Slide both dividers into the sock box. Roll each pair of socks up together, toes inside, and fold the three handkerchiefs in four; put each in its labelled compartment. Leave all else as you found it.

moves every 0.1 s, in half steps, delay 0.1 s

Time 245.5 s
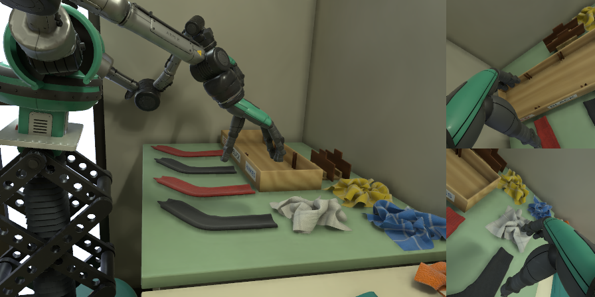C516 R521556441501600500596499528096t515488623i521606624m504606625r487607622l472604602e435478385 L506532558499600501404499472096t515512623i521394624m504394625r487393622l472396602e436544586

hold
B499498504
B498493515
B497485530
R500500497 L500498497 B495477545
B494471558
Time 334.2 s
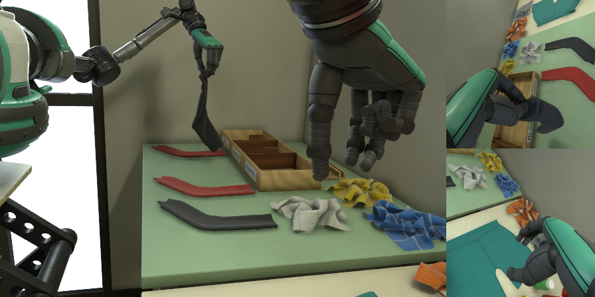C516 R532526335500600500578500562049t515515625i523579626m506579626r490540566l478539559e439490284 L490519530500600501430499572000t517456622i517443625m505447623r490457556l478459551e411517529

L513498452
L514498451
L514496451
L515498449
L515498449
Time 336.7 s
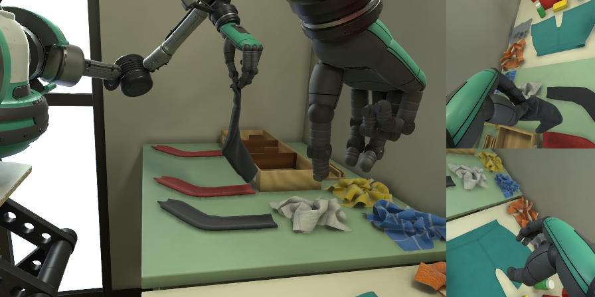C516 R532526335500600500578500562049t515515625i523579626m506579626r490540566l478539559e439490284 L513519461499600500430499572000t517456622i517443625m505447623r490457556l478459551e440521512

L520504445
L522506447
L521504448
L521504448
L520504450
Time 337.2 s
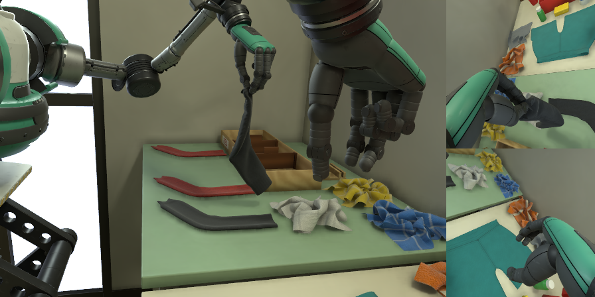C516 R532526335500600500578500562049t515515625i523579626m506579626r490540566l478539559e439490284 L518520448499600500430499572000t517456622i517443625m505447623r490457556l478459551e447521504

L521504451
L520504453
L519504454
L517504453
L519504454
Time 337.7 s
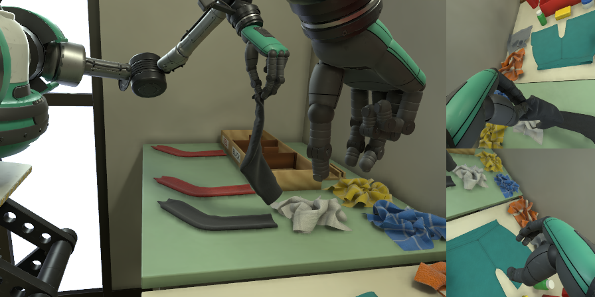C516 R532526335500600500578500562049t515515625i523579626m506579626r490540566l478539559e439490284 L524522436499600500430499572000t517456622i517443625m505447623r490457556l478459551e453520496

L519504454
L518504456
L518504456
L517502460
L510502473
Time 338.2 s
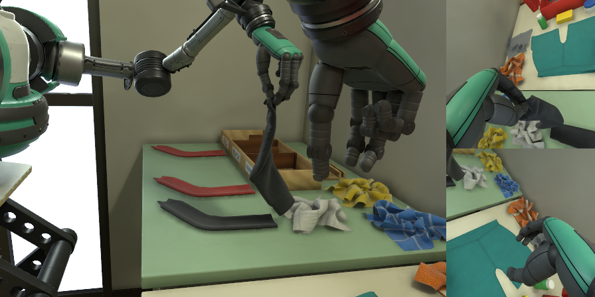C516 R532526335500600500578500562049t515515625i523579626m506579626r490540566l478539559e439490284 L528523424499600500430499572000t517456622i517443625m505447623r490457556l478459551e458518488

hold
hold
hold
hold
hold
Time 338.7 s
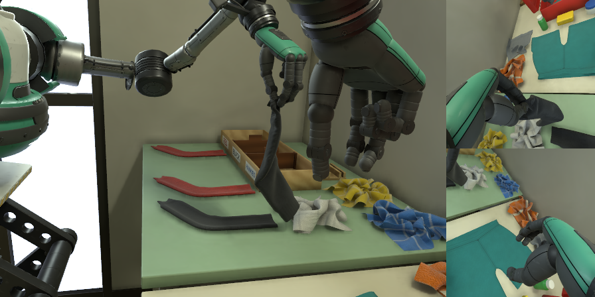C516 R532526335500600500578500562049t515515625i523579626m506579626r490540566l478539559e439490284 L529523422500600500430500572000t517456622i517443625m505447623r490457556l478459551e459518486

hold
hold
hold
L495510504
L491520506
L486526509
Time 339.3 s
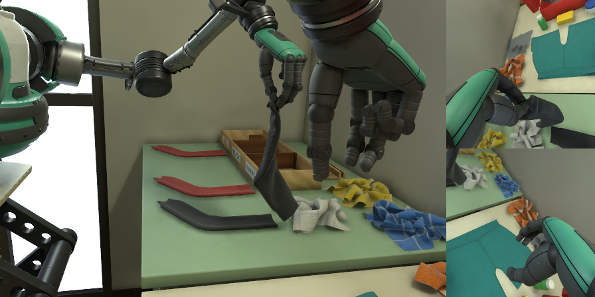C516 R532526335500600500578499562049t515515625i523579626m506579626r490540566l478539559e439490284 L529524422500600500430500572000t517456622i517443625m505447623r490457556l478459551e459518486

L482524511
L479524512
L478522513
L477522515
L475524517
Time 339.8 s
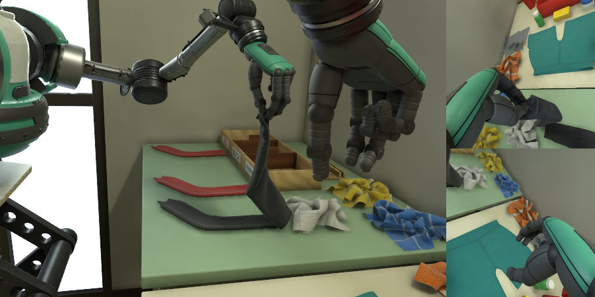C516 R532526335500600500578499562049t515515625i523579626m506579626r490540566l478539559e439490284 L524531425500600500430500572000t517456622i517443625m505447623r490457556l478459551e455524491

L474526515
L474526515
L474524515
L474526515
L474526518
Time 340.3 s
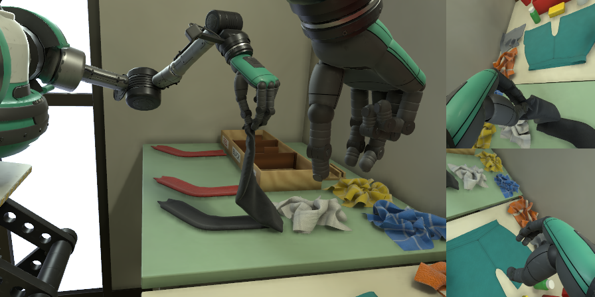C516 R532526335500600500578499562049t515515625i523579626m506579626r490540566l478539559e439490284 L518537429500600500430500572000t517456622i517443625m505447623r490457556l478459551e450529497

L475526517
L475524517
L474524515
L475524514
L477522515
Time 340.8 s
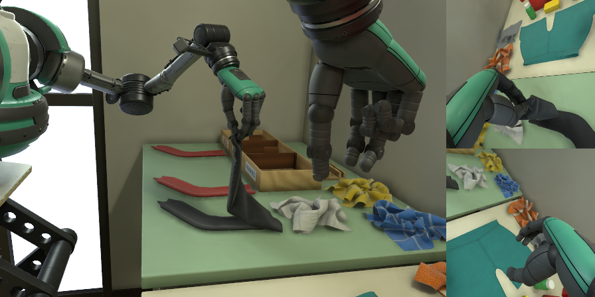C516 R532526335500600500578500562049t515515625i523579626m506579626r490540566l478539559e439490284 L511544433500600500430500572000t517456622i517443625m505447623r490457556l478459551e444534503

L478522513
L478522513
L480520513
L480518513
L487512508
